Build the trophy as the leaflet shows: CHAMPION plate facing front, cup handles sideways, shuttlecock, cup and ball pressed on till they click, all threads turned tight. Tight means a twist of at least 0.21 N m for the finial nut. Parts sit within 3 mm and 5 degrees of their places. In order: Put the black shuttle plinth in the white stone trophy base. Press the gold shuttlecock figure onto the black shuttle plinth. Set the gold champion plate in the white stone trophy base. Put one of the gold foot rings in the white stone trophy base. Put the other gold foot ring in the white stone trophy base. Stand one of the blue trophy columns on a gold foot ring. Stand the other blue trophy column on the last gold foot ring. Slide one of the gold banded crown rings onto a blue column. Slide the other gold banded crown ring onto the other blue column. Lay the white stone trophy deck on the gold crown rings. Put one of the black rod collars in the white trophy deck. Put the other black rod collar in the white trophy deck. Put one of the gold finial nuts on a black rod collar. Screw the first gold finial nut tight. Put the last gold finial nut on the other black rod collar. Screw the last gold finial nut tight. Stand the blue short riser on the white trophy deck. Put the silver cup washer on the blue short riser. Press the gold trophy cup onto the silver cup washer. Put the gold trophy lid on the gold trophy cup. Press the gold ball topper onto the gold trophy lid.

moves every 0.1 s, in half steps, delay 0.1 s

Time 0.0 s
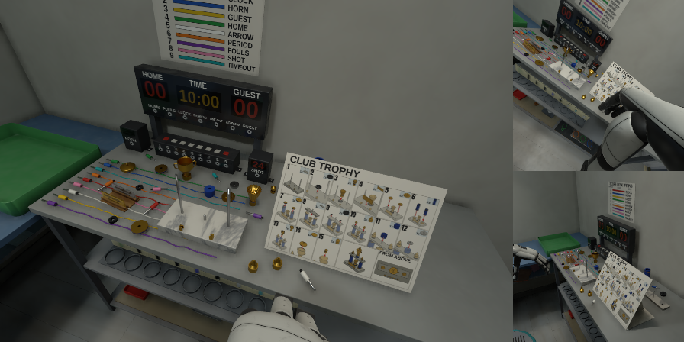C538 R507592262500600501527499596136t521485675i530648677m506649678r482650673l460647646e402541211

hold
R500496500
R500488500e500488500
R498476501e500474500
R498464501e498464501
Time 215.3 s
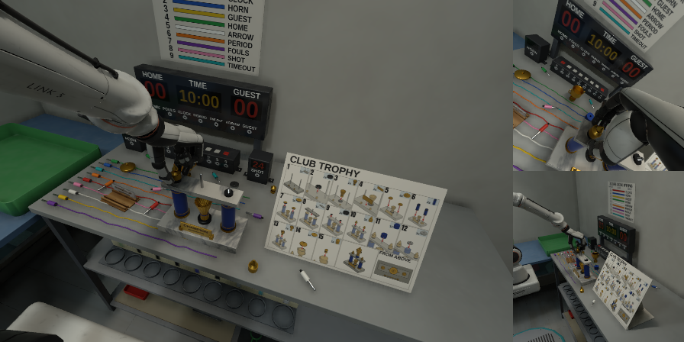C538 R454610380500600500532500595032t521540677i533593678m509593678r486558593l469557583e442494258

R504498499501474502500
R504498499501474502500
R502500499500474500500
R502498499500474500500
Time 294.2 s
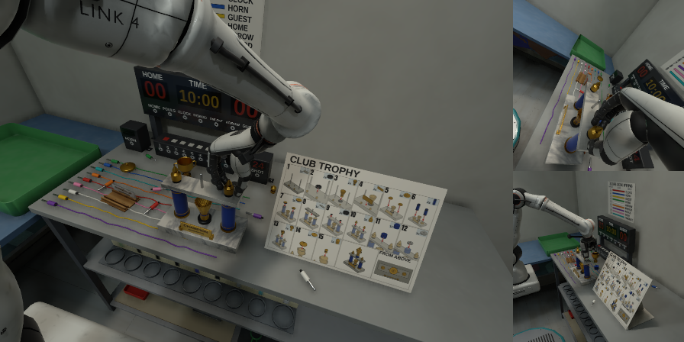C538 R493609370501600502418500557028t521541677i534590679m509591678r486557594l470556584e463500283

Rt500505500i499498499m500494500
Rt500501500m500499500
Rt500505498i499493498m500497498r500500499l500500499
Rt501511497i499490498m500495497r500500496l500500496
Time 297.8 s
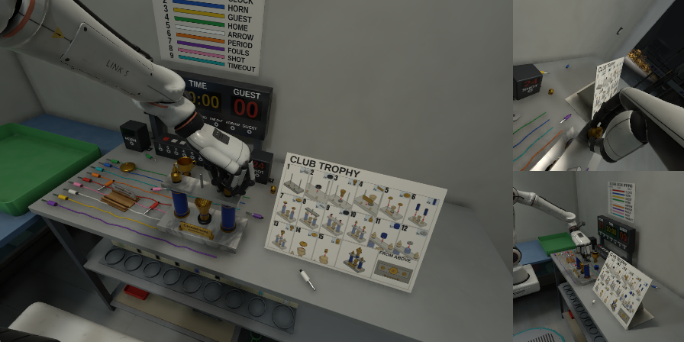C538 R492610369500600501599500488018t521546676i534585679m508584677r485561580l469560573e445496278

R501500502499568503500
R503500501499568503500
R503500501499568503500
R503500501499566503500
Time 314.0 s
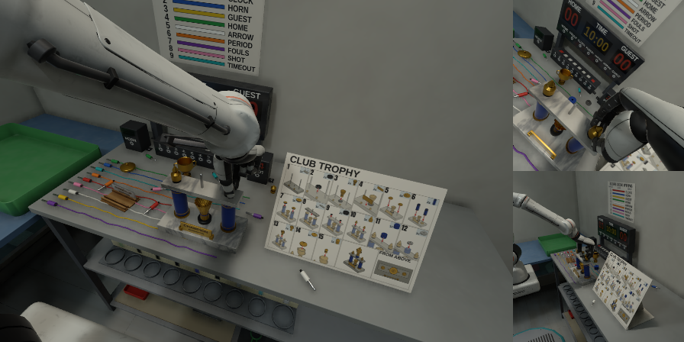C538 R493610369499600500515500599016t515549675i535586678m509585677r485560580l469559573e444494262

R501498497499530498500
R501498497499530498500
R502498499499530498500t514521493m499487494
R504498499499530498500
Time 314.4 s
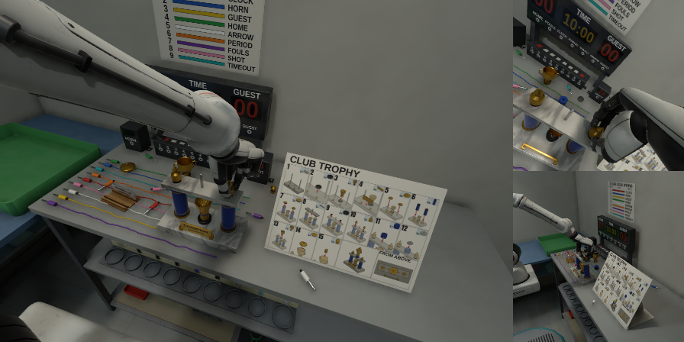C538 R492610369499600500536500593016t516549675i535586678m509587678r486561580l469559572e442494259

R503498497500530500500t516522493
R503498497500528500500
R504498499500528500500
R500498500499520498500i497485495m500492497
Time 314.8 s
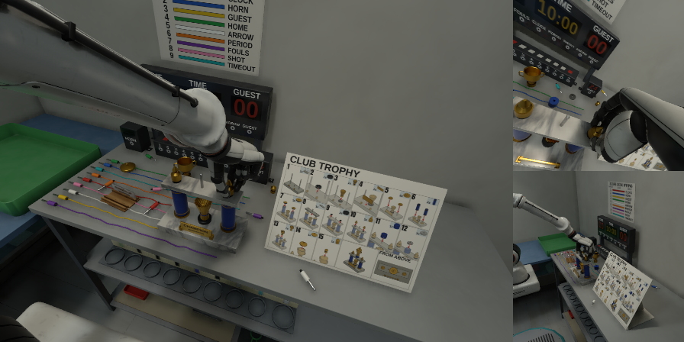C538 R493610369499600500554500584015t518549675i534587678m508582676r486561580l469559572e441494257

R498498501499510498500
R498498501
hold
Rt516523492m500494497
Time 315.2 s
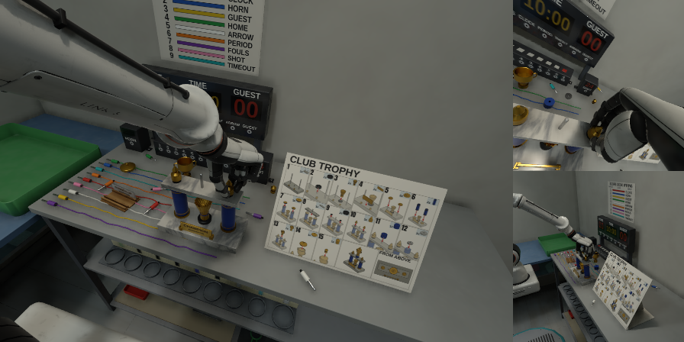C538 R493610369500600500559500581015t518548675i534587678m508582676r486561580l469559572e441494257

R498498501500514500500
R498498501501530502500
R498498501501536502500
R498498501500536500500
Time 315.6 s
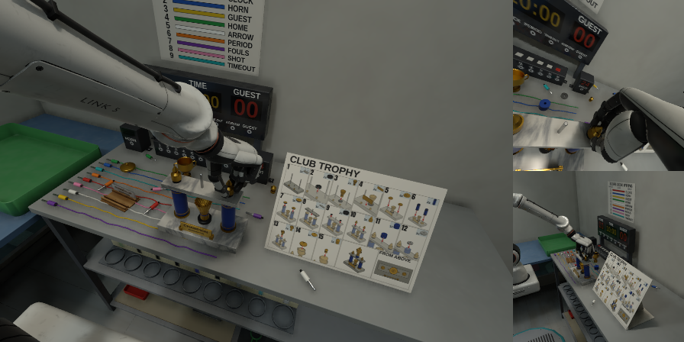C538 R493610368499600500569500573015t517549675i535587678m508583676r486561580l469559572e441494257

R497498503499524498500
R499498503
R500498500498504501500
hold
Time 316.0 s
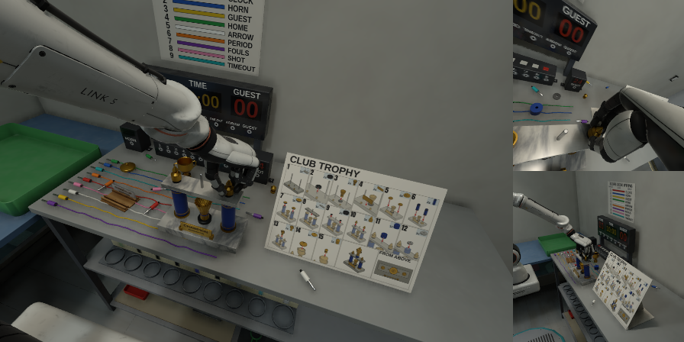C538 R493610369500600500577500563016t522548676i535586678m508583676r486561580l469559572e442494259

hold
R500498500500522500500
R501498502500540500500
R500498500500548500500
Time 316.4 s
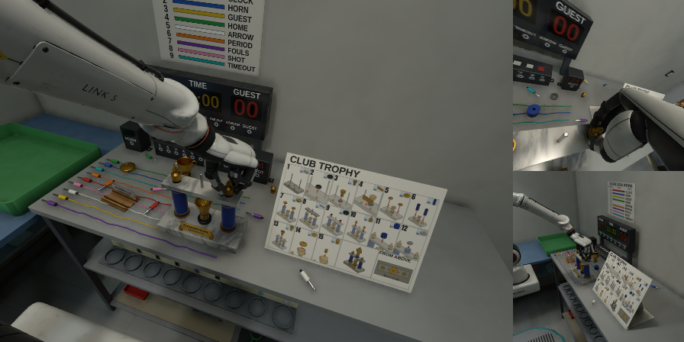C538 R492610369500600500581500559016t522548676i535586678m508584676r486561580l469559572e442494260

R502498499500546500500
R501498502500528500500i496484495m501494498
R501498502498512501500
hold
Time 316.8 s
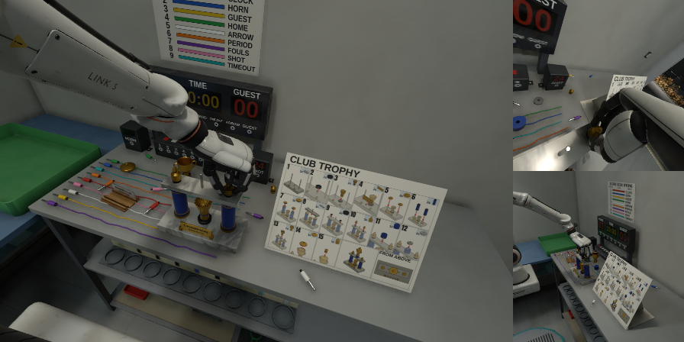C538 R492610368500600501594500533016t520547676i534587678m508583676r486561580l469559572e443494265

hold
R501498502t511518494i497488496m500496499
R501498502500500500500t504506499i499496499m500499500
R501498502500494500500t500499500i500501500m500501500
R501500502500486500500t500499500
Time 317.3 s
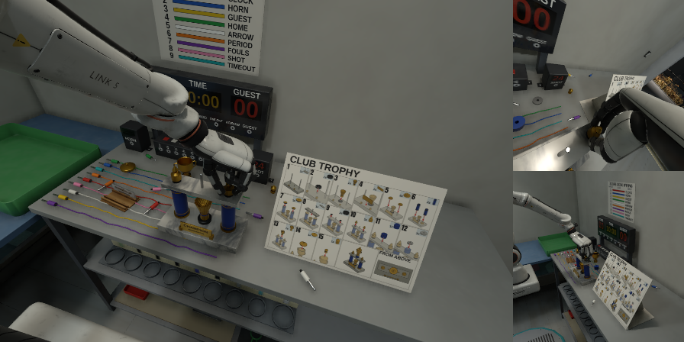C538 R493610368500600500594500533017t520546676i534587678m509583676r486561580l469559572e444494265

R500500500499464503500t501499500i500502500m500503500
R499500498499446503500t501499500i500503500m500503500
R499500498501446502500t501496500i500506500m500506500r500499502l500499502
R499500498503456501500t501495500i500504500m500507501r500500505
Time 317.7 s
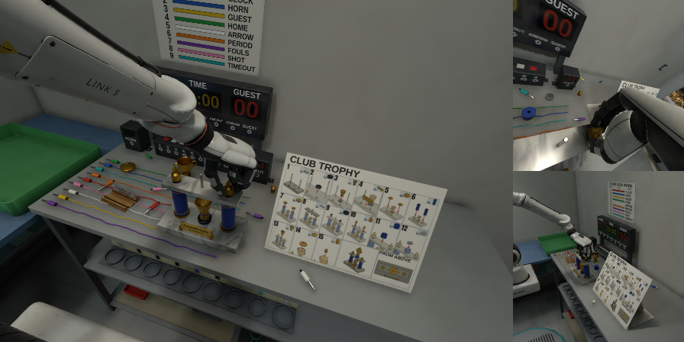C538 R493610369500600499583501556022t520544676i534589678m509586677r486561580l469559572e443494261

R499498496502462499500t501497500m500507501r500499506l501497507
R500498496500464500500i499500500m500503501r500495507l501499504
R501498497501470502500r500496506l501498508
R502500499501474502500r500498506
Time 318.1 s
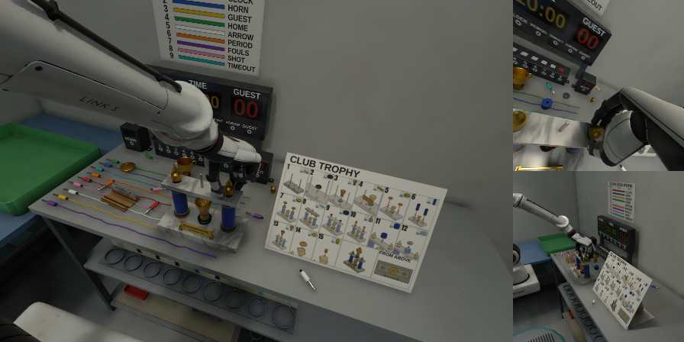C538 R492610369500600499561501579032t521540676i534593678m509593677r486559586l469557578e441494257

R501500497501474502500r500501505l501499505
R501500497501474502500r500500503
R501500497501474502500r500500502
R499500498501474502500l500500501
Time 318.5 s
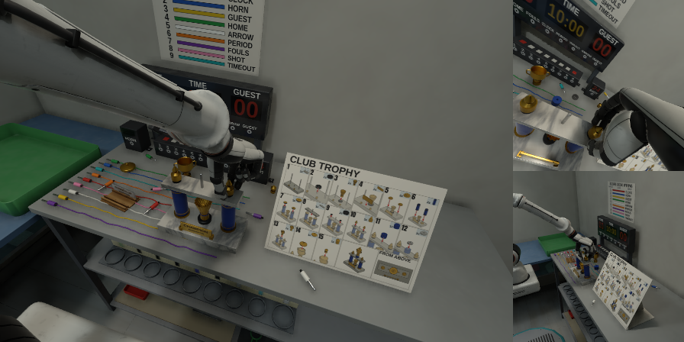C538 R493610369500600499543501590032t521540676i533593678m509593678r486557593l470556584e441494258

R499500498501474502500
R500498500503472501500
R500498500501472502500
R499500498500466500500
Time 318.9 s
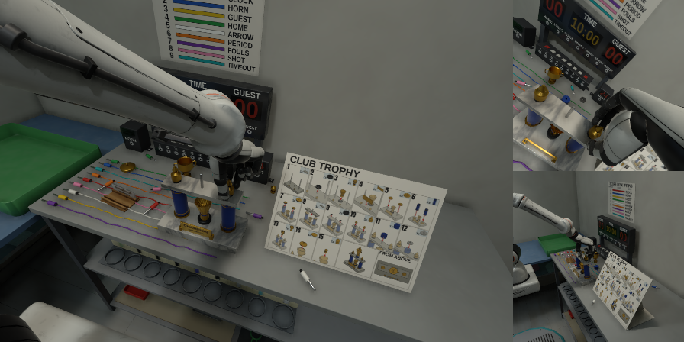C538 R493610369500600500524500597032t521540676i533593678m509593678r486557594l469556585e442494260

R501500497500458500500
R502498499501454502500t500502500i500496499m500498500
R500500500501466502500t500504500i500494499m500496500
R500500500501478502500i500495500m500496500
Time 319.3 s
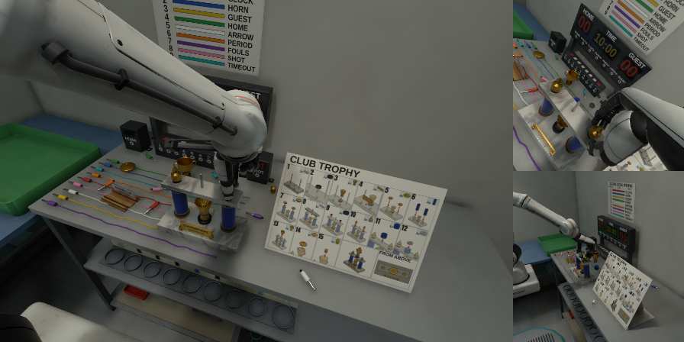C538 R493610369501600500494500600031t521540676i533592678m509593678r486557594l469556585e446494264

Rt500504500i500496500m500496500
R501500497t500503500i500496500m500496500
Rt500500501i500500499m500496500
Rt501500500i500499500m500499500
